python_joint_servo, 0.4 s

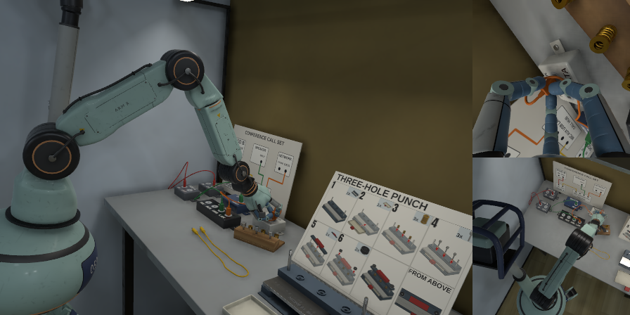R joints -16 42 104 -16 -19 -112, 607 218 62, 64 31 -70, -69 64 -34, 11, tips 0 -18 144, 4 2 139, -16 9 145. Torso joints 257. Base. Camera 242 -911 539, 19 95 -23, 98 -18 7
arm.servo_j([-0.282, 0.726, 1.814, -0.285, -0.340, -1.956])
arm.gripper.move(0.011)
arm.move_thumb(0.000, -0.018, 0.144)
arm.move_index(0.004, 0.002, 0.139)
arm.move_middle(-0.016, 0.009, 0.145)
torso.move(0.257)
base.move(0.000, 0.000, 0.000)

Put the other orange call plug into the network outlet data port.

arm.servo_j([-0.285, 0.712, 1.813, -0.289, -0.325, -1.948])
arm.gripper.move(0.008)
arm.move_thumb(0.000, -0.014, 0.144)
arm.move_index(0.008, 0.004, 0.143)
arm.move_middle(-0.007, 0.004, 0.142)
